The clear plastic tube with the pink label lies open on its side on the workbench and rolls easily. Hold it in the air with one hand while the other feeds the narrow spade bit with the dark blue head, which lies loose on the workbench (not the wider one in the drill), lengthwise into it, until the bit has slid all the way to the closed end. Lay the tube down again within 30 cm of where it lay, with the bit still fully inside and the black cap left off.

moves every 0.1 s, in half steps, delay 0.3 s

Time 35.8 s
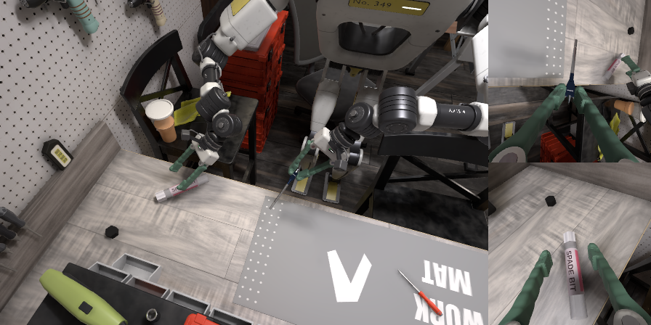C555 R437704377431564467457500590066e463661482 L532686369440580491423446536015e651628367

R476560489
R481552493
R490540498
R496522498
hold
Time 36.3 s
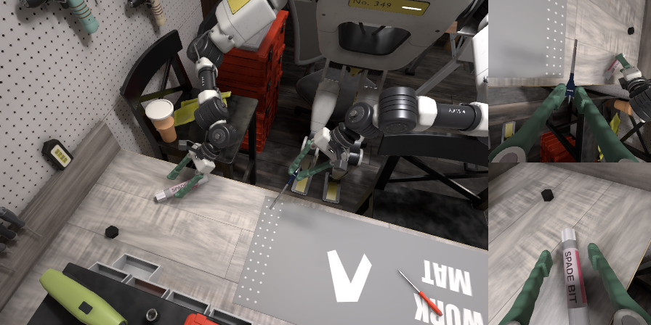C555 R433715375431564467457499590066e459654479 L532686369440580491423446536015e651628367

R500500500
R501500503500500500466
hold
R500500500
hold
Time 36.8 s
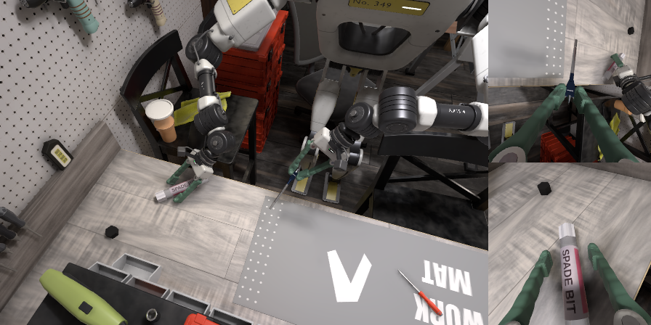C555 R431720374431564467457500590066e459653478 L532686369440580491423446536015e651628367

hold
hold
hold
hold
R503480499 L504494500504498502500
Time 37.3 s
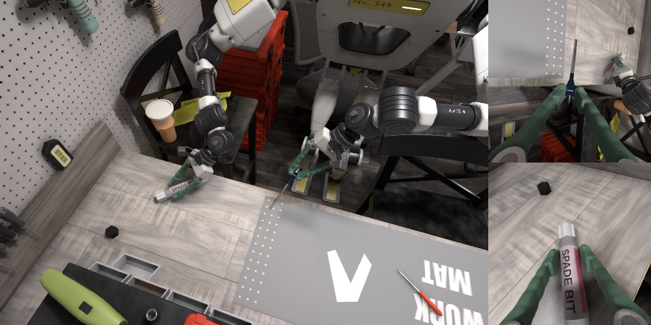C555 R431720374431564467457500590038e459653478 L532686369440580491423446536015e651628367

R505460498499500497500 L508488497508498502500
R521446492495502491500 L514482493512496503500
R538442485491506487500 L517476492514496502500
R555454477489512482500 L522472490518494504500
R567476469487514476500 L523466489522494506500
R575488467483514475500 L525466489524494505500
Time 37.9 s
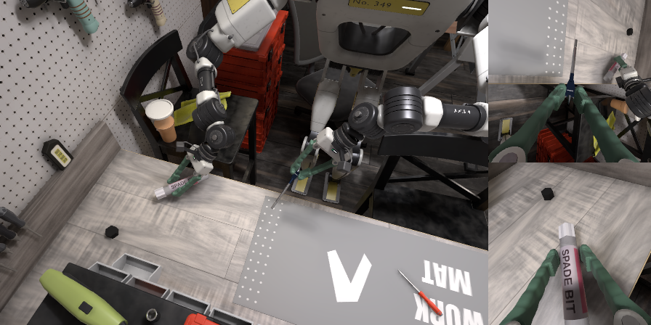C555 R433713373433566466457503590038e460656479 L534683368439579494424444531015e654628366

R575488466481514474500 L525466489524492505500
R576492469482514472500 L526464488523492506500
R576492469484514473500 L525464489523492506500
R577490467484514473500 L526464488524492505500
R577490467482514472500 L526464488524494505500
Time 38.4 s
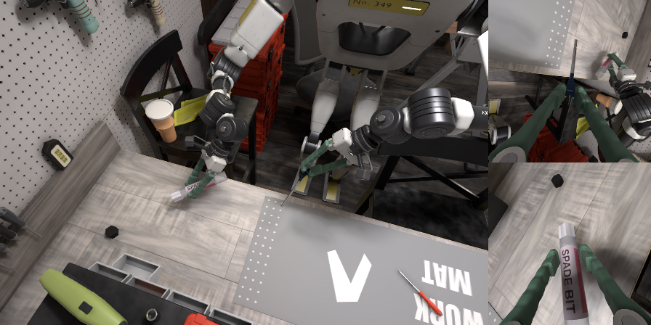C555 R451706366445575463471524593038e478672472 L540675365436577506425436514015e661627365

R577492467482514472500 L526464488522494506500
R577490467482514472500 L524464491523492506500
R577490467481514474500 L525464489524492505500
R577490467483512475500 L526464488524494505500
R575490466484512473500 L524464487523494506500
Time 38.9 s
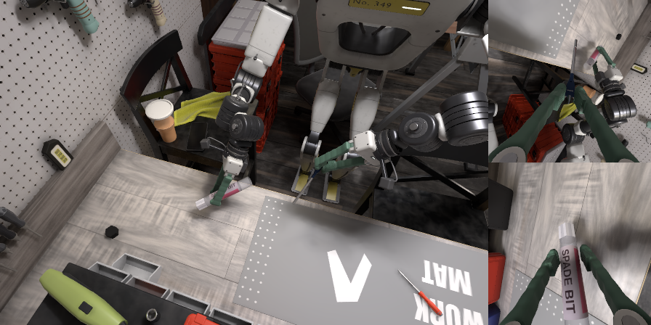C555 R473703357461581457493544590038e498681464 L547665362431570517428431494015e669626364

R575490467482512472500 L523464489523492506500
R577490467482514472500 L525464489522492506500
R577490467482514472500 L527464488522492504500e529494500
R577488467482512472500 L525464489524494505500e531486499
R576488469482512472500 L523464489523494506500e531486499
